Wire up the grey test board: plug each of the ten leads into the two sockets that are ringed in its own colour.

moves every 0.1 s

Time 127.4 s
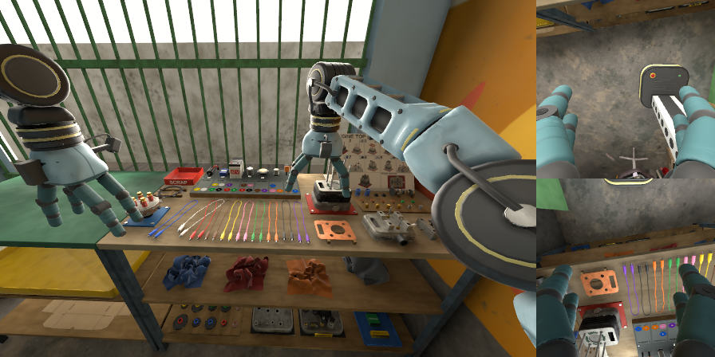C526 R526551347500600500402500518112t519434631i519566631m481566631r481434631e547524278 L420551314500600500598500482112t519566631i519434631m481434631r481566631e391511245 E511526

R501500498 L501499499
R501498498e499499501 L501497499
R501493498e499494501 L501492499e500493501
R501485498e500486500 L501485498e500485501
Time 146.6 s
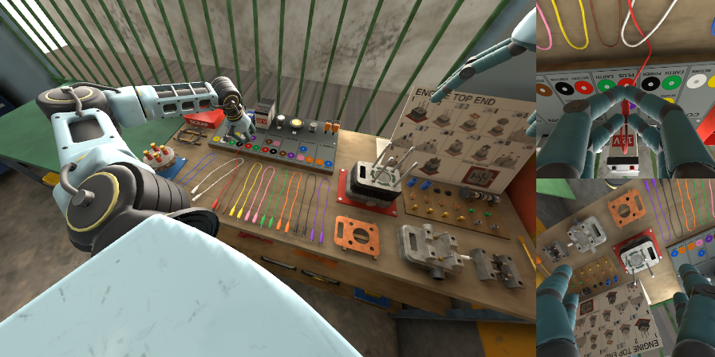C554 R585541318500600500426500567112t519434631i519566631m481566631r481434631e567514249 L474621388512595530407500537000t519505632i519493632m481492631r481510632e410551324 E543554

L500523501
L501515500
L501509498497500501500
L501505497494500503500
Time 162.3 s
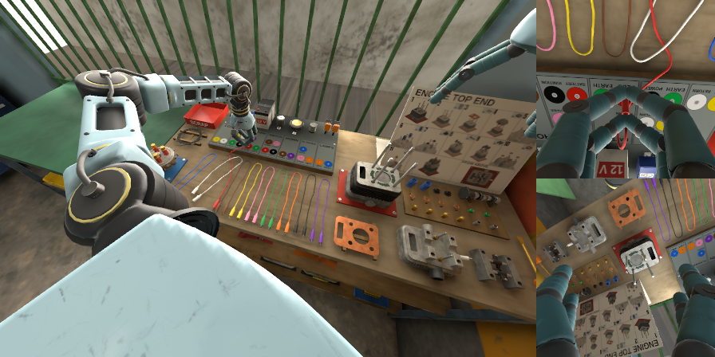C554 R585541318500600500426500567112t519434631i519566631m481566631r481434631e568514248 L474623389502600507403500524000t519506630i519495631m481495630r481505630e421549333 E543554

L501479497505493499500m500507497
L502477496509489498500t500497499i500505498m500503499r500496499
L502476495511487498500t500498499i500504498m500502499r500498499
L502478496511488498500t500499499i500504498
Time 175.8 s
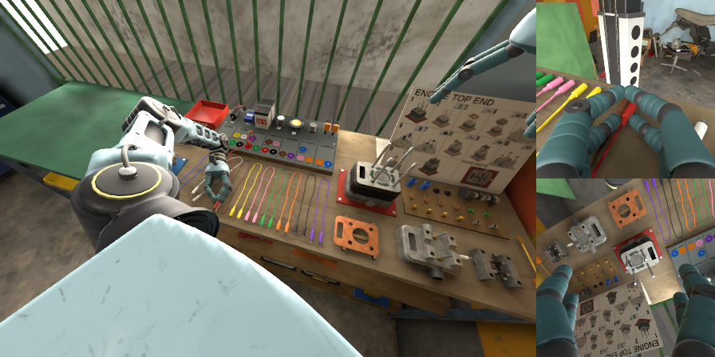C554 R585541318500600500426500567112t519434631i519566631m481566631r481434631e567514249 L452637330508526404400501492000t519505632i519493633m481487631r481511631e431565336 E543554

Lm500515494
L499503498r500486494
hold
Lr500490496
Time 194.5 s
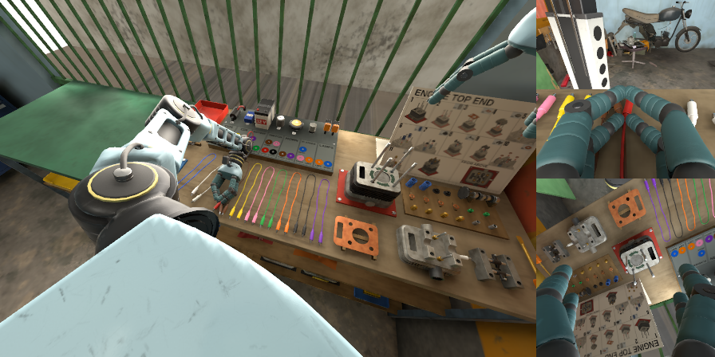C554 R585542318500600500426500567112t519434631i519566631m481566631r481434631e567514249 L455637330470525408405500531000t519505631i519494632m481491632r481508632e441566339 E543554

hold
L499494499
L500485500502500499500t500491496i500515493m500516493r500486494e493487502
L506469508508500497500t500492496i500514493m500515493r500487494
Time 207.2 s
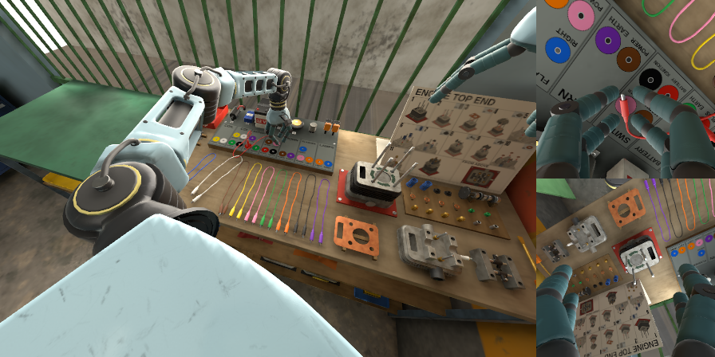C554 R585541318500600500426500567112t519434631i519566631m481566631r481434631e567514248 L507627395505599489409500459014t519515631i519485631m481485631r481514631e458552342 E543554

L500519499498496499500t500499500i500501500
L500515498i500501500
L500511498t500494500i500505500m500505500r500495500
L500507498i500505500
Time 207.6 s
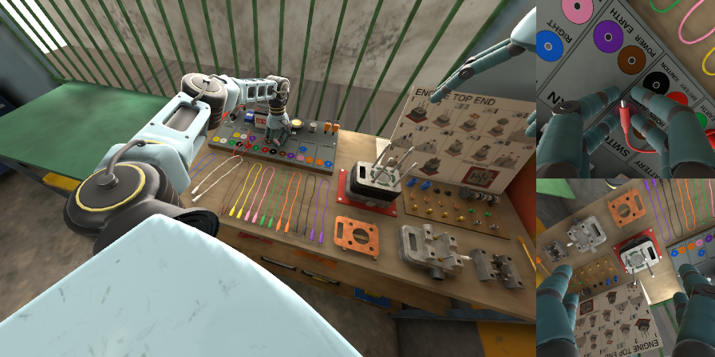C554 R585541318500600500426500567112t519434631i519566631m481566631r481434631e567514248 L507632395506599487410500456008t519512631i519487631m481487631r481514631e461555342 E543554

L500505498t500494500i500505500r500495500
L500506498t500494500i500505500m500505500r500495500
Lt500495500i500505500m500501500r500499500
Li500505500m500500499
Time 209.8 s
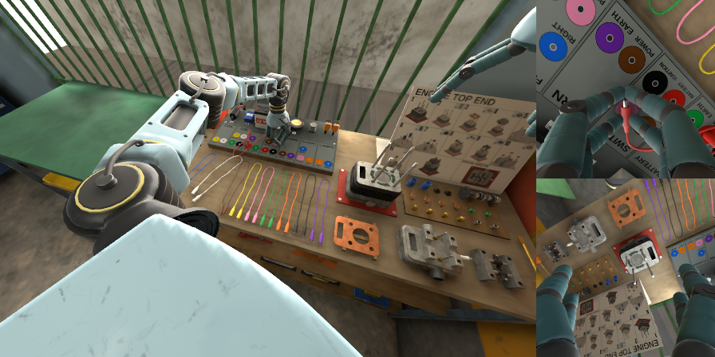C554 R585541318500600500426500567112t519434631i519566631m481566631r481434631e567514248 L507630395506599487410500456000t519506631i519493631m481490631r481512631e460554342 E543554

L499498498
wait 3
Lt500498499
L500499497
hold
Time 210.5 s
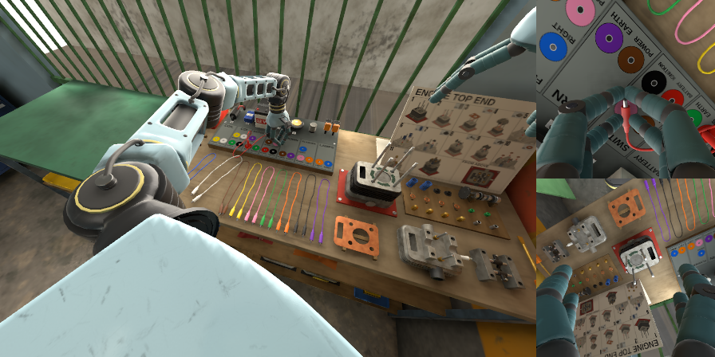C554 R585541318500600500426500567112t519434631i519566631m481566631r481434631e567514248 L507630395506599487410500456000t519505631i519492630m481490631r481512631e460554342 E543554

hold
hold
L493490486500505500500e484489501
L485484474500510500500
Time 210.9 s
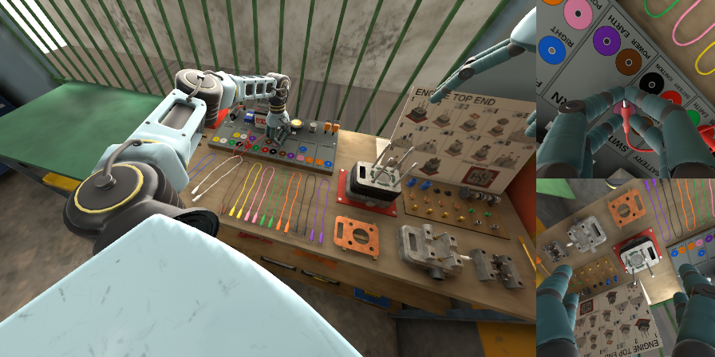C554 R585541318500600500426500567112t519434631i519566631m481566631r481434631e567514248 L506629393506599487409500459000t519505631i519492630m481490631r481512631e458553342 E543554

L477483463500515500500
L473490458500516500500
L471496457500517500500
L471499457499517500500
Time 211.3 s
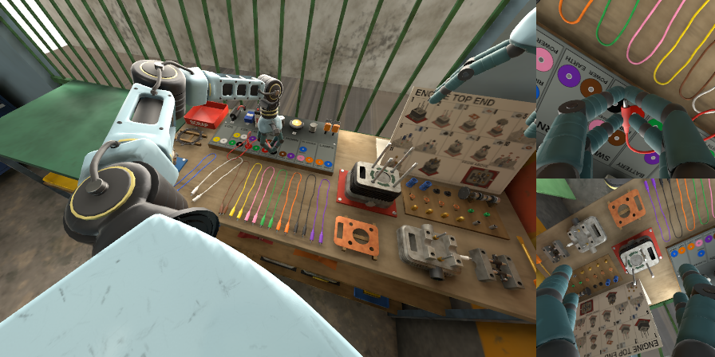C554 R585541318500600500426500567112t519434631i519566631m481566631r481434631e568513248 L498626380504599487403500476000t519505631i519492630m481490631r481512631e441548341 E543554

L470500459499516500500
L468502460499515500500
L465503462499513500500
L463505464499511500500
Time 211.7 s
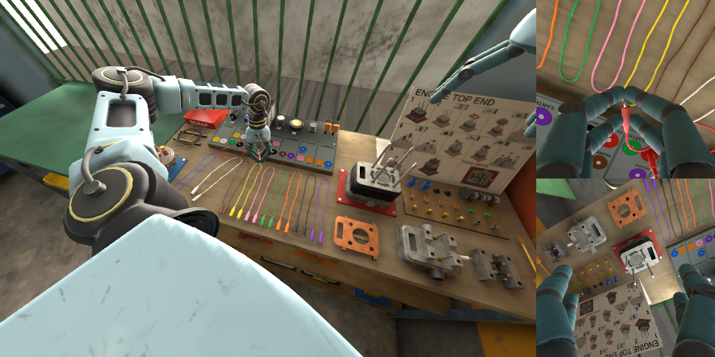C554 R585542318500600500426500567112t519434631i519566631m481566631r481434631e568514248 L487627367502599487400501492000t519505631i519492630m481490631r481511631e426549336 E543554

L462506466500510501500
L461506467500510501500
L461506467500510501500
L461506467499509500500
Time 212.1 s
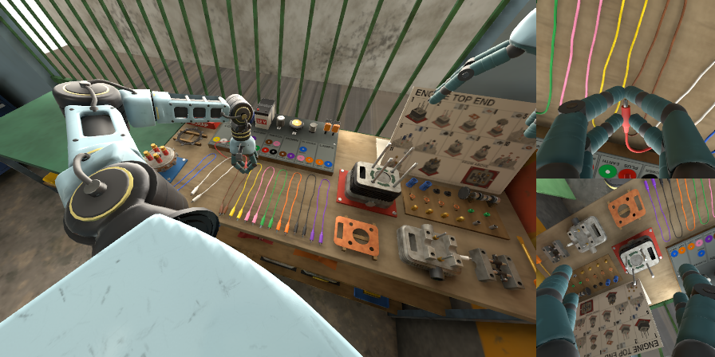C554 R585542318500600500426500567112t519434631i519566631m481566631r481434631e568514248 L474629357500599487400500504000t519505631i519492630m481490631r481511631e413551327 E543554

L462507467499509500500
L462507468499509500500e470508466
L463506467499510501500e471509464
L463506466500510501500e472510460
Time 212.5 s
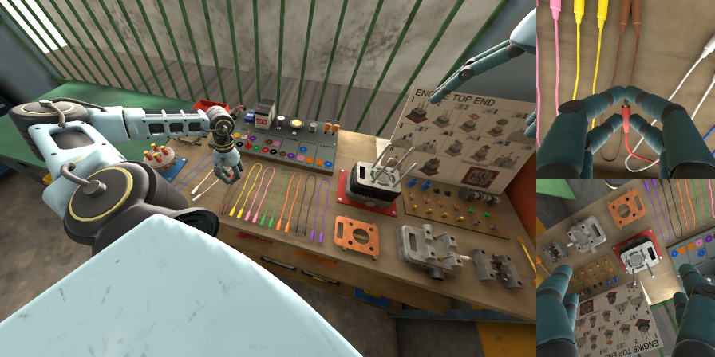C554 R585541318500600500426500567112t519434631i519566631m481566631r481434631e568514248 L463631348499599487401500513000t519505631i519492630m481490631r481511631e402553315 E543554

L465506463500510501500
L468507462500510500500
L471508460499510500500
L474510461499510500500
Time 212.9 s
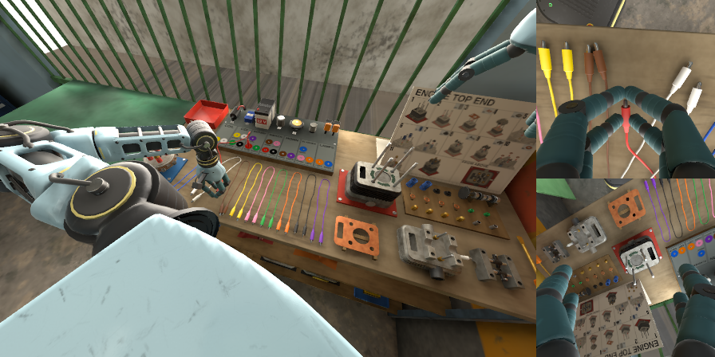C554 R586541318500600500426500567112t519434631i519566631m481566631r481434631e568514249 L452634335497599487403500525000t519505631i519492630m481490631r481511631e394555301 E543554

L480512468499508501500e489497472
L486513478500506501500
L493509488
hold
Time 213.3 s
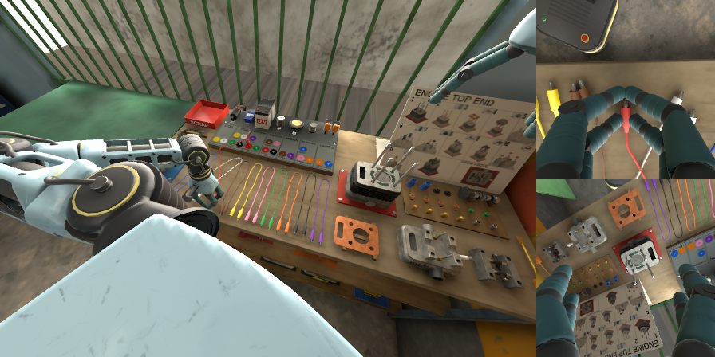C554 R586542318500600500426500567112t519434631i519566631m481566631r481434631e568514249 L446638327495599487406500533000t519505631i519492630m481490631r481511631e391554293 E543554

hold
hold
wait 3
L501500500
hold
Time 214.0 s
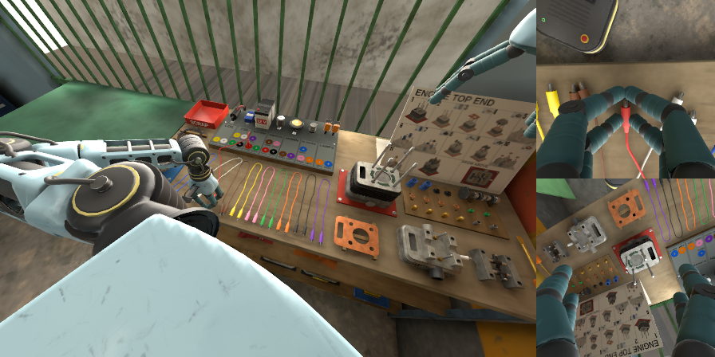C554 R586542318500600500426500567112t519434631i519566631m481566631r481434631e568514249 L446639327495599487406500533000t519505631i519492630m481490631r481511631e391554293 E543554

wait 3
Lt500500499i500502499m500504498r500495498
L500500499t500504500i500498500m500501499r500498499
Lt500509501i500493501m500497500r500502500
Lt500509501i500492501m500496500r500503500
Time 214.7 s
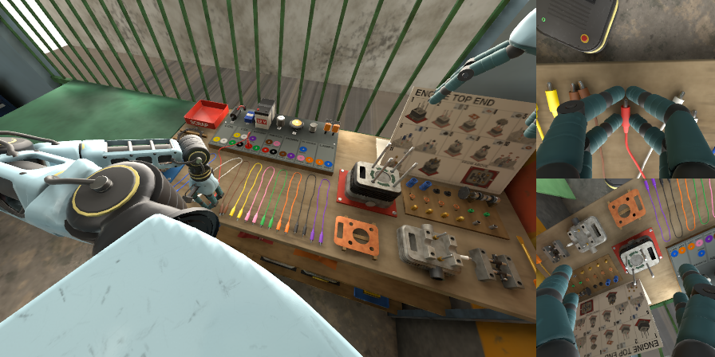C554 R586542318500600500426500567112t519434631i519566631m481566631r481434631e568514249 L446639327495599487406500533003t519510631i519490630m481489631r481512631e391554294 E543554

Lm500496500r500503500
Li500497500
Lm500499500
hold
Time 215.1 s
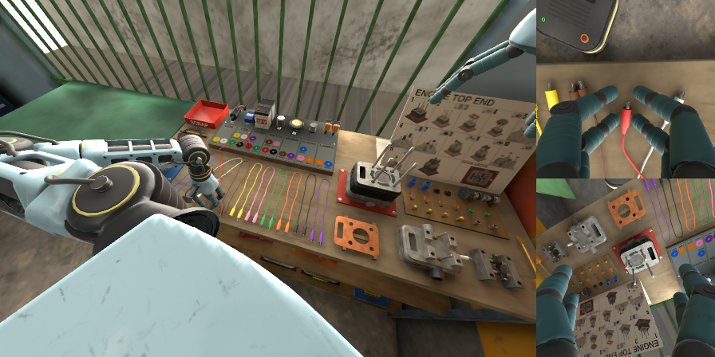C554 R586542318500600500426500567112t519434631i519566631m481566631r481434631e568514249 L446639327495599487406500533014t519515631i519485631m481485631r481515631e391554294 E543554

Lt500499500i500501500
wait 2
L500494499t500497499i500503499m500504499r500497499
L500486499499500500500t500492497i500510496m500511496r500489496
L500471501495499501500t500496499i500504499m500505499r500496499
L501460504489498503500t500494497i500510496m500509496r500491496
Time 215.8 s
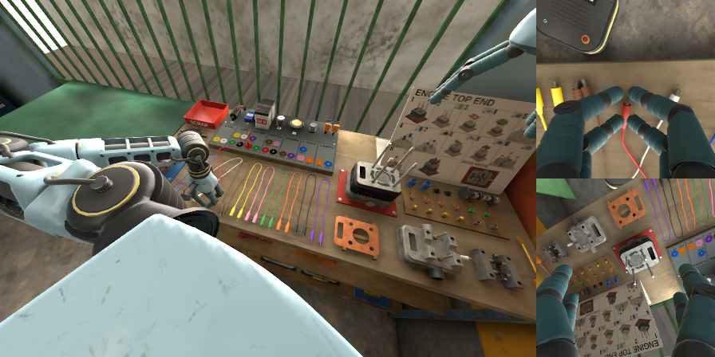C554 R586542318500600500426500567112t519434631i519566631m481566631r481434631e568514249 L446635327495599486405500533002t519509630i519491629m481492629r481509629e391553293 E543554

L503460509481496506500t500504501i500496502m500495502r500505502e511502531
L505468513473495509500t500504502e520503550
L506480516468495510500
L506489518466495510500
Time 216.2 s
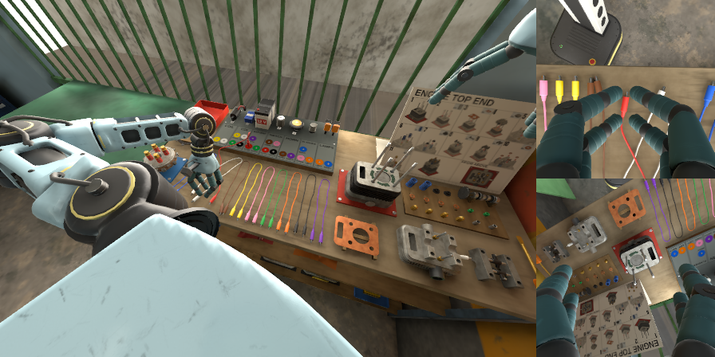C554 R586542318500600500426500567112t519434631i519566631m481566631r481434631e568514249 L447624331489591460404500528008t519512631i519488630m481488631r481512630e396554306 E543554

L506496518465495509500
L505501517467494509500
L504504514471495507500
L503505512476496506500
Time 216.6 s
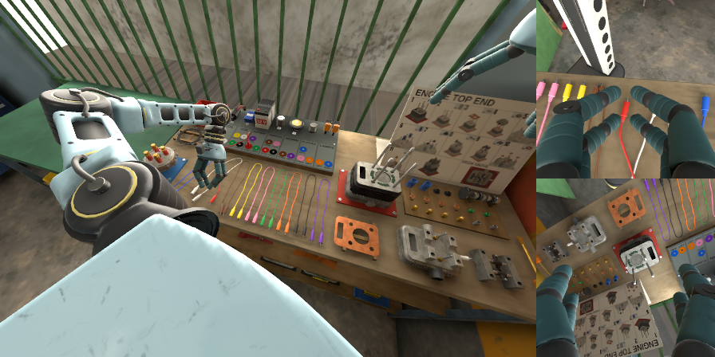C554 R586542318500600500426500567112t519434631i519566631m481566631r481434631e568514248 L448623336484567427402500521009t519513631i519487631m481487631r481513631e411552325 E543554

L502503507485497503500
hold
hold
hold
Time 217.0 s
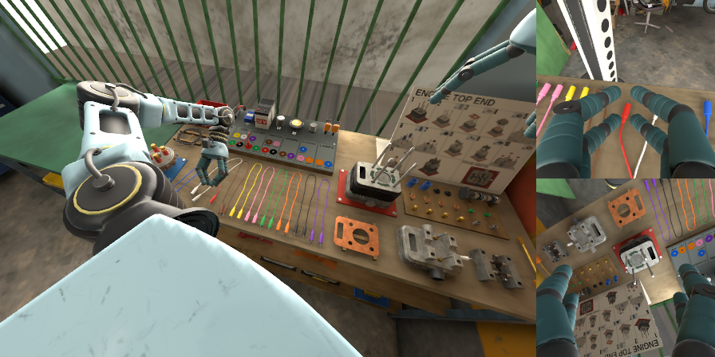C554 R585542318500600500426500567112t519434631i519566631m481566631r481434631e568513248 L449624337485555418402500519009t519513631i519487631m481487631r481513631e417553330 E543554

hold
hold
L502507498497503501500
L502515496493506502500
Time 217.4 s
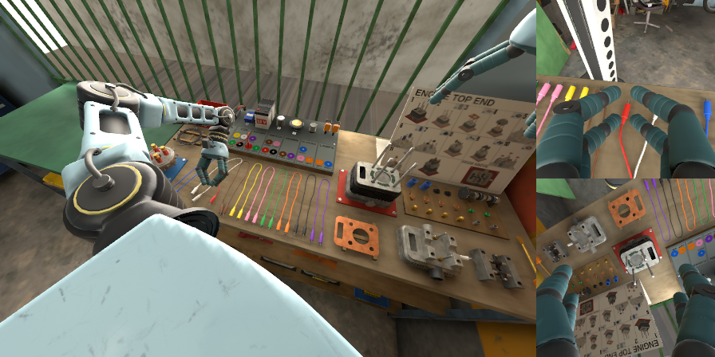C554 R586542318500600500426500567112t519434631i519566631m481566631r481434631e568514248 L449624338484555418402500519009t519513631i519487631m481487631r481513631e418553331 E543554

L503521494490508503500
L503523494489508503500
L501523494486506504500
L500523495483503505500
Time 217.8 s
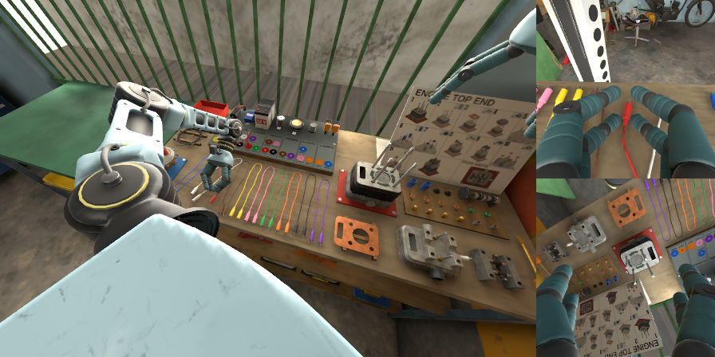C554 R585542318500600500426500567112t519434631i519566631m481566631r481434631e568514248 L449631336475543413404500528009t519513631i519487631m481487631r481513631e429558336 E543554

L499519496484501505500
L499514496487500504500
L500507497
L500503497497500501500
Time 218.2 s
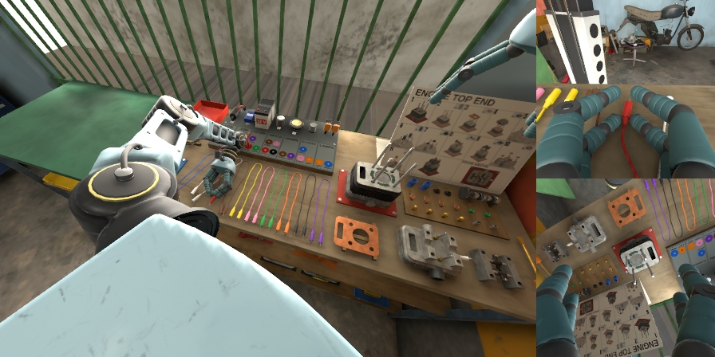C554 R585542318500600500426500567112t519434631i519566631m481566631r481434631e568513248 L449636335473527408404500528009t519513631i519487631m481487631r481513631e440566338 E543554

hold
Lt500495500i500504500m500505500r500496500
hold
Lt500494500i500504500m500505500r500496500
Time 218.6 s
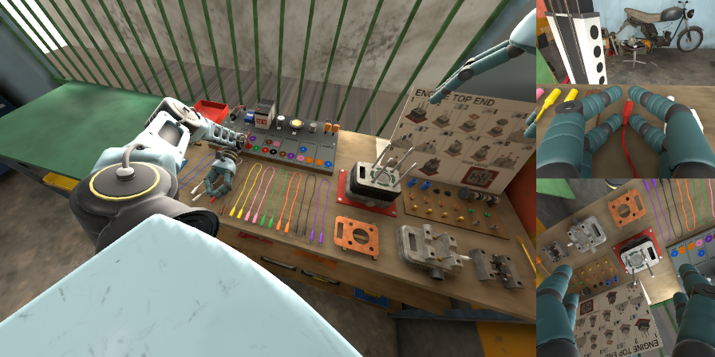C554 R585542318500600500426500567112t519434631i519566631m481566631r481434631e568514248 L449637335473526407404500528003t519509631i519490631m481490631r481511631e441567338 E543554

Lt500494500i500504500m500503500r500498500
Lt500494500i500504500m500500499r500501500
L499501499t500494499i500505500m500500499
L499502499i500506500
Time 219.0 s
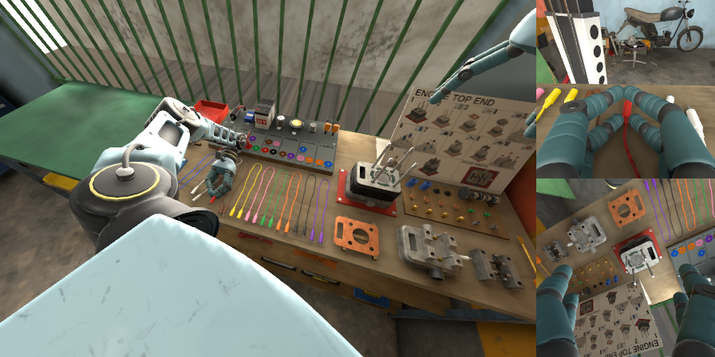C554 R585542318500600500426500567112t519434631i519566631m481566631r481434631e568514248 L449637335472526407404500528000t519505632i519491632m481490631r481511631e441567338 E543554

Lt500496499i500507499
Li500508499
Lt500494497i500508496m500505498r500495498
Lt500490495i500513493m500510496r500490496
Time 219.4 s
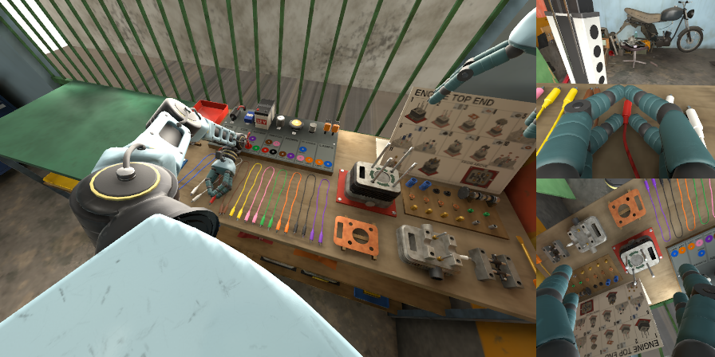C554 R585542318500600500426500567112t519434631i519566631m481566631r481434631e568514249 L449637335473526407404500528000t519505633i519493633m481490631r481511631e441567339 E543554

Lt500488494i500517491m500514494r500486494
hold
hold
hold
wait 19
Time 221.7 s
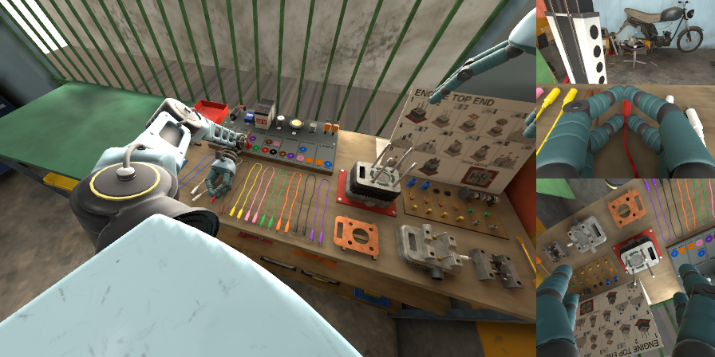C554 R585542318500600500426500567112t519434631i519566631m481566631r481434631e568514249 L449637335473526407404500528000t519504632i519493632m481491630r481509630e441567339 E543554

L500493498
L502484500502500500500t500490495i500515493m500511495r500490496
L508468507508500497500i500514493m500510496r500491496
L516457515517500495500t500491496i500513494m500509497r500492497
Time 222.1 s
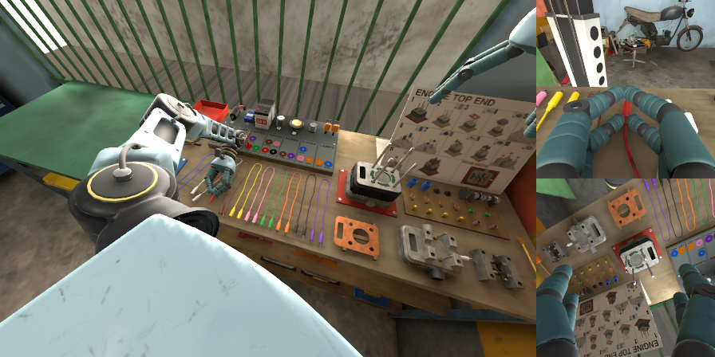C554 R585542318500600500426500567112t519434631i519566631m481566631r481434631e568514248 L450633336473528408404500529000t519503632i519493632m481492630r481509630e438563338 E543554

L525455523526500492500m500508497
L530459528531500491500t500492496i500512494r500492497
L533465532534500490500i500512495r500492497
L534469534535500489500m500507497r500493497
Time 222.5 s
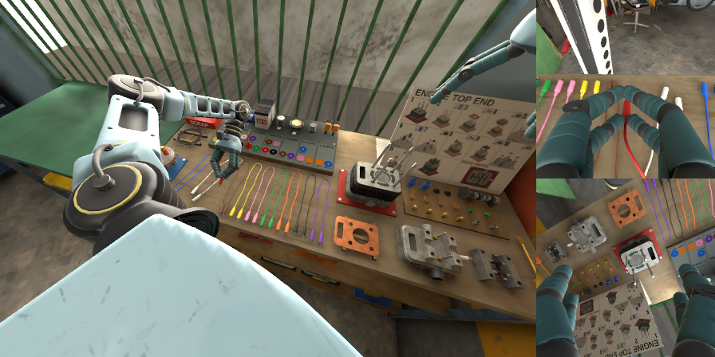C554 R585541318500600500426500567112t519434631i519566631m481566631r481434631e568514248 L459620346476559423404500529000t519503632i519492632m481491631r481510631e427552336 E543554

L535473534536500489500t500492497i500512495
L535477534536500489500
L535482534536500489500
L535487534536500488500i500512495
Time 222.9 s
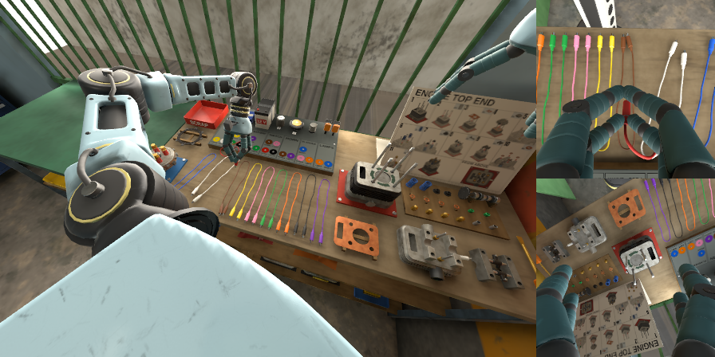C554 R585542318500600500426500567112t519434631i519566631m481566631r481434631e568514248 L471613358486588455404499529000t519503632i519492633m481491631r481510631e422548333 E543554

L535491535536500488500
L535494535537500488500
L535497536537500488500
L534500536536500489500
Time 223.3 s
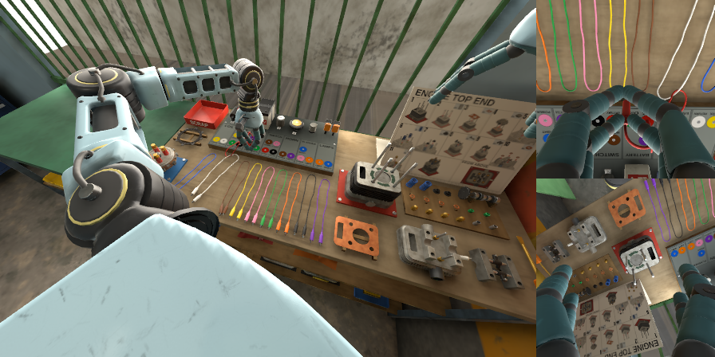C554 R585542318500600500426500567112t519434631i519566631m481566631r481434631e568514248 L483611372498600495404500529000t519503632i519492633m481491631r481510631e420547332 E543554

L530502532532500490500e501499500
Re498503502 L525503526526501492500e502498501
L516502516517501494500
hold
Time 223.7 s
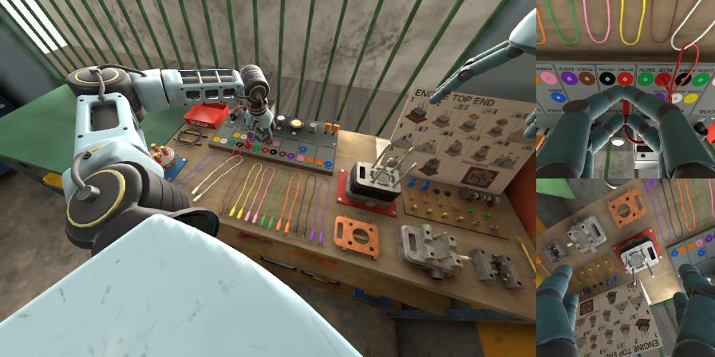C554 R585542318500600500426500567112t519434631i519566631m481566631r481434631e568514248 L492611382508596527404500529000t519503632i519492633m481491631r481510631e420547332 E543554

L502501501503500499500
hold
hold
hold
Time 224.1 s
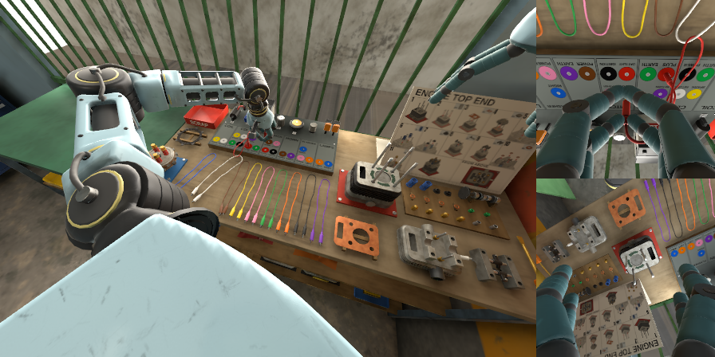C554 R585541318500600500426500567112t519434631i519566631m481566631r481434631e567514248 L493612383509595529404500529000t519503632i519492633m481491631r481510631e420547332 E543554

hold
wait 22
L499519496500500499500
L498537495500500498500
L498543497500500498500
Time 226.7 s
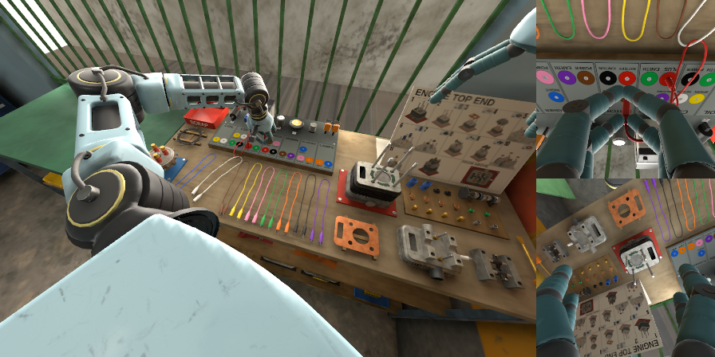C554 R585541318500600500426500567112t519434631i519566631m481566631r481434631e567514248 L493617383510595529404501529000t519503632i519492633m481491631r481510631e420548332 E543554

L499534500500500498500
L500522501500500497500
L501515500499500497500
L501509498497500499500
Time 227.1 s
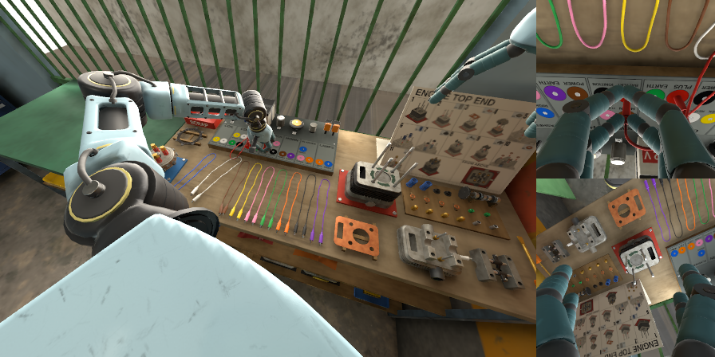C554 R585541318500600500426500567112t519434631i519566631m481566631r481434631e567514248 L492627383512595528404504529000t519503632i519492633m481491631r481510631e421549333 E543554

L501505497493500501500
L499502499488500504500
L497502501483501505500
L498500503481501506500
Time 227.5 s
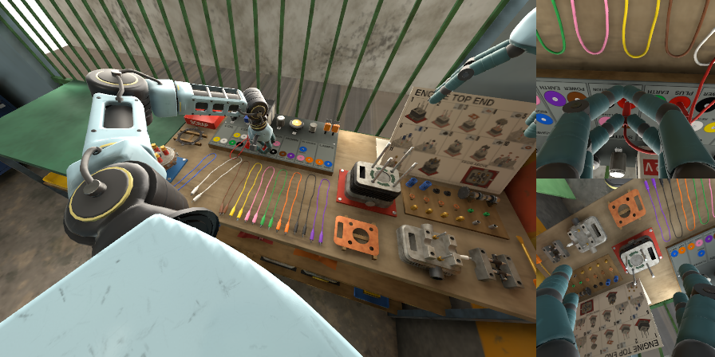C554 R585541318500600500426500567112t519434631i519566631m481566631r481434631e567514249 L492628383510598518404504529000t519503632i519492633m481491631r481509630e425549336 E543554

L500499503481501506500
L502500501486501505500
hold
hold
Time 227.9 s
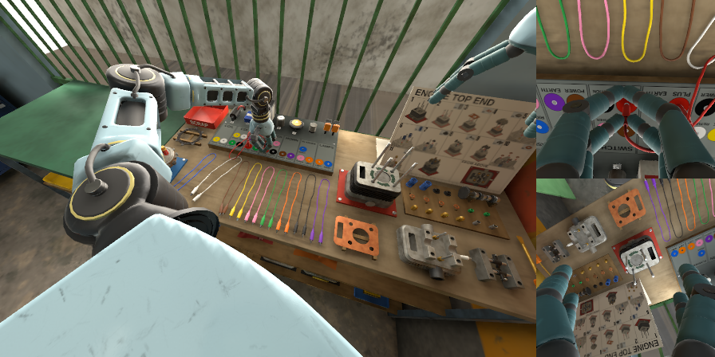C554 R585541318500600500426500567112t519434631i519566631m481566631r481434631e567514249 L492627384505600501404504529000t519503632i519492633m481491630r481509630e432549338 E543554

hold
L499502499499500500500
hold
hold
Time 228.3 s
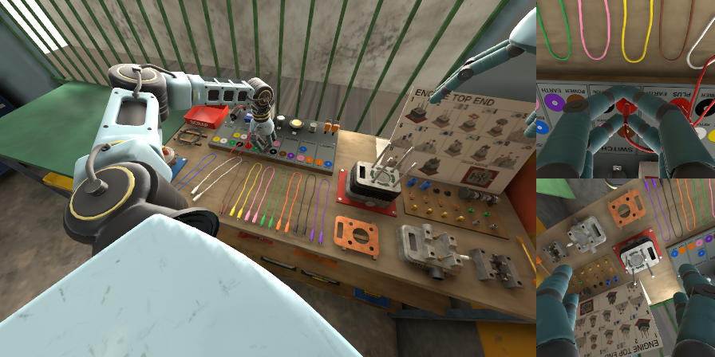C554 R585541318500600500426500567112t519434631i519566631m481566631r481434631e567514249 L492627384505600500404504529000t519503632i519492633m481491631r481509630e432549339 E543554

hold
L499503499494501502500t500492496i500513494m500508497r500492497
L499504500489501504500t500491495i500514493m500509496r500491497e524499507
L499505500486501505500
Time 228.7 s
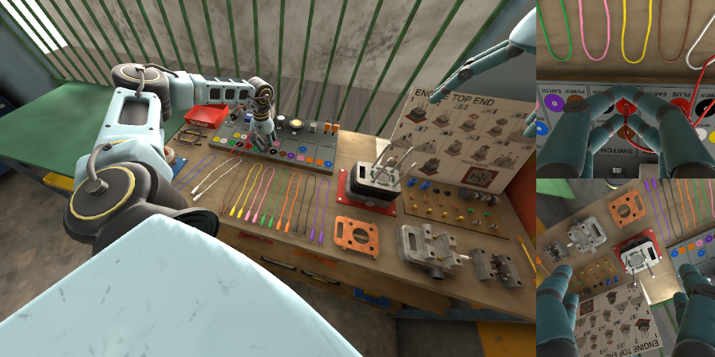C554 R585541318500600500426500567112t519434631i519566631m481566631r481434631e567514249 L492627384504600495405505529000t519503632i519492632m481491630r481509630e435549340 E543554

L499507501486500505500
L499509500t500491496
L499510499t500492497i500513495m500508498r500493498
hold
